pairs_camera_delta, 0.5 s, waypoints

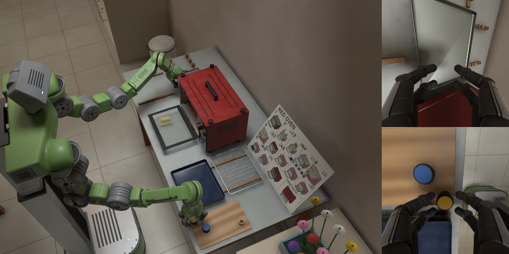R 11 413 1499, 4 64 77, -92 32 -21, 39, tips 18 -27 147, 18 27 146, -18 27 146, -18 -27 147. L -39 -268 1986, 53 38 76, 76 -61 -23, 34, tips 18 25 147, 18 -25 146, -18 -24 146, -18 24 147. Base. Camera 1442, -5 -64 -77

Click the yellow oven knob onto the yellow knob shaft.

R: position x=+0 y=+3 z=+3 rotation rx=+0.0 ry=+0.2 rz=+0.1 grip=-12 thumb thumb_x=+0 thumb_y=+8 thumb_z=+0 index index_x=+0 index_y=-8 index_z=+0 middle middle_x=+0 middle_y=-8 middle_z=+0 ring ring_x=+0 ring_y=+9 ring_z=+0 | L: position x=+0 y=+0 z=+0 grip=-1 thumb thumb_x=+0 thumb_y=+0 thumb_z=+0 index index_x=+0 index_y=+0 index_z=+0 middle middle_x=+0 middle_y=+0 middle_z=+0 ring ring_x=+0 ring_y=+0 ring_z=+0 | base forward=+0 left=+0 turn_left=+0.0
